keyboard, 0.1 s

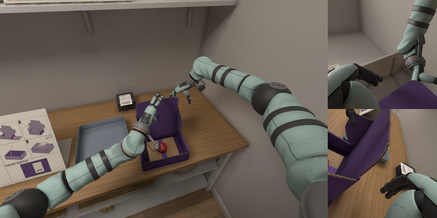R 92 453 567, 13 99 -3, -97 13 21, 71, tips 13 -3 105, 18 81 105, 3 81 105. L -17 394 456, 38 34 86, -14 94 -31, 81, tips 13 11 103, 18 -88 105, 3 -89 105. Base. Head -17 40. Camera 1510, 0 66 75, 100 -1 0

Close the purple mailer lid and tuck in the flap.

R> x19 thumb 0 4 0 index 0 -4 0 middle 0 -4 0 L> a3 f5 w11
